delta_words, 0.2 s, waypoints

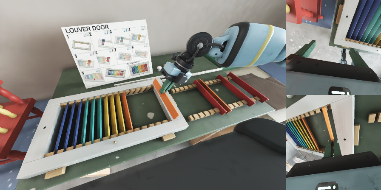R 92 322 288, -42 89 -17, 85 45 25, 5. L -396 229 29, 0 100 0, 96 0 28, 110. Base. Camera 1257, 0 77 63, 100 0 0

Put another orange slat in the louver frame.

R left 63 down 3 near 12 tipnear 2 tipleft 8 close 5 L right 0 tipaway 0 B500500500
